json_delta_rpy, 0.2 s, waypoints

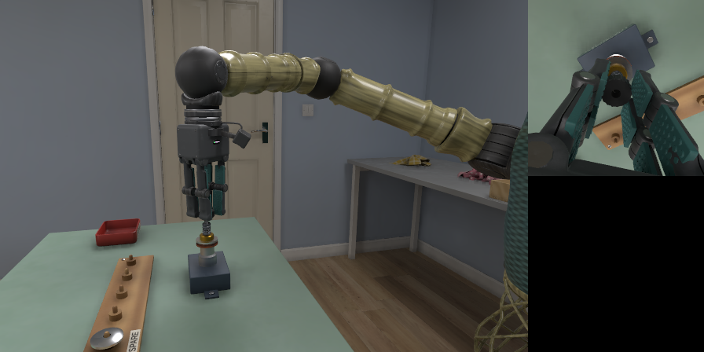R 866 -134 143, 0 0 -100, 74 67 0, 24. Camera 931 462 313, -28 -94 -19, -96 28 0

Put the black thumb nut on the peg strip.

{"arm": {"position": {"x": -0.6, "y": 0.0, "z": 5.6}, "rotation": {"roll": -0.5, "pitch": 0.1, "yaw": -2.5}, "grip": 0.14}}
